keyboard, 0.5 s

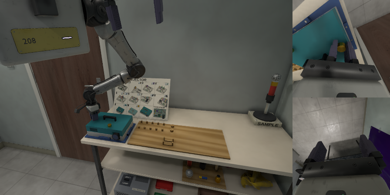R -21 -11 410, 13 99 8, 97 -11 -24, 94. L -365 543 909, 0 100 0, -62 1 78, 22. Base. Camera 640, -2 41 91, 100 4 0

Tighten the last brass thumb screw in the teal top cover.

L> s1 z15
